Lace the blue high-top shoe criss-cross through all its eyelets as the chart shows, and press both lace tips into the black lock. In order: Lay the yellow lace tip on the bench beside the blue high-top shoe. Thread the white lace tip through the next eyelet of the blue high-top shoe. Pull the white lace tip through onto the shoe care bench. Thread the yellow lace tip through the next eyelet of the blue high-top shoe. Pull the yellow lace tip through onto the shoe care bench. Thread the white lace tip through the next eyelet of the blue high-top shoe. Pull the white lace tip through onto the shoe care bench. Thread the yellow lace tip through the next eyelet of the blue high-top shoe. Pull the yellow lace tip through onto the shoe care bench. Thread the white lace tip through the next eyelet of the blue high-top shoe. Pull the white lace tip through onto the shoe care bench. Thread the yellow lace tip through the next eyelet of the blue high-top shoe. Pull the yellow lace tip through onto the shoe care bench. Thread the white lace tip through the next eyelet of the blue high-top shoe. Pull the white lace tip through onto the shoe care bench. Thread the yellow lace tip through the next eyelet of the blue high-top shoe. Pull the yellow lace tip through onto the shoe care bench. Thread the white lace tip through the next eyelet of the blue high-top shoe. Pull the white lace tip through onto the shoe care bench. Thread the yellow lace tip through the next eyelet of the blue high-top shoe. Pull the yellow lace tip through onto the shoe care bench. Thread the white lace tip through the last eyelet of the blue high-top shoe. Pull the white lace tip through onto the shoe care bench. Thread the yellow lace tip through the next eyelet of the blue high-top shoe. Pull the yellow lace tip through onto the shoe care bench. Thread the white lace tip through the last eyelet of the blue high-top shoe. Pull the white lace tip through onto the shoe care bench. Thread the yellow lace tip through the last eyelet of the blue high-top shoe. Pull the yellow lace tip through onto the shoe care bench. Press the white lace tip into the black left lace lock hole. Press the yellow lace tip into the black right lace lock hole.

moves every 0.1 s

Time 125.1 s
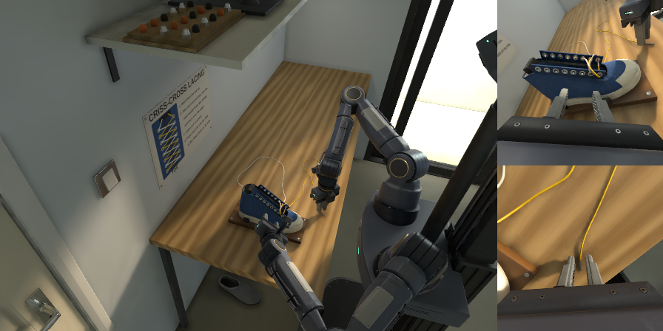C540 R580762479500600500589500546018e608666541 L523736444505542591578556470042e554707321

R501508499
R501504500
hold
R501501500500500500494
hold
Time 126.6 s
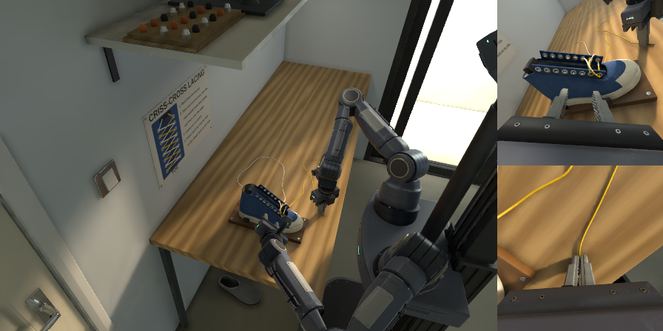C540 R580764478500600500589500546003e607668541 L523736444505542591578556470042e554707321

R501489500
R499478500500501501500e510485500
R496471500500503502500e513481499
R491467500500507503500e514477498
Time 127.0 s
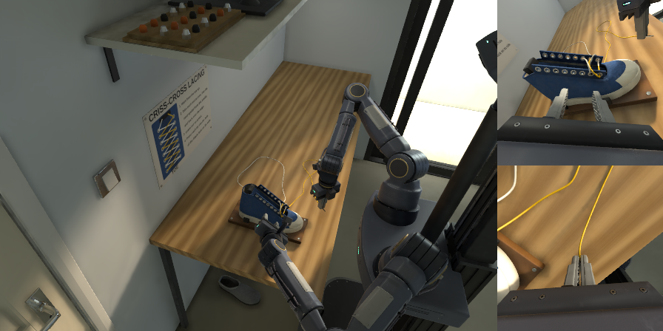C540 R579754478498600500590502543003e611662541 L523736444505542591578556470042e554708321

R486468500499510504500e512478496
R480473501499513506500e509482496
R476477501499515507500e505486495
R475479501500517508500e502488494
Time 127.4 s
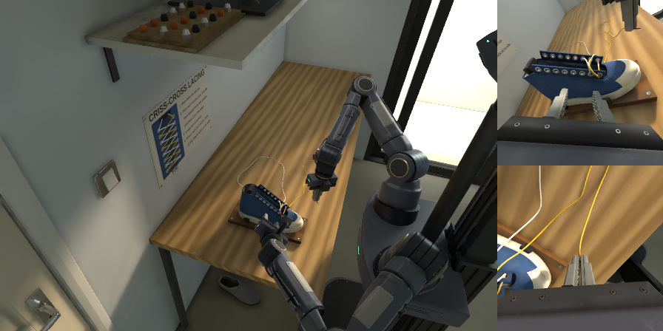C540 R570744479490600500596510525003e615654539 L523736444505542591577556470042e554707321

R474479501500517508500
R474479501500517508500
R474478501499517508500
R475478501499517508500
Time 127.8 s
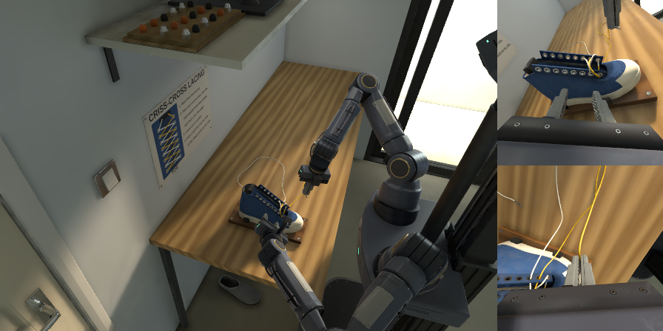C540 R559735479480598503598520501003e615649536 L523736444505542591578556470042e554707321

R475478502499517508500e497491492
R475479502500517508500e495493492
R474479501500517508500e493493491
R475482498500516508500e489494489
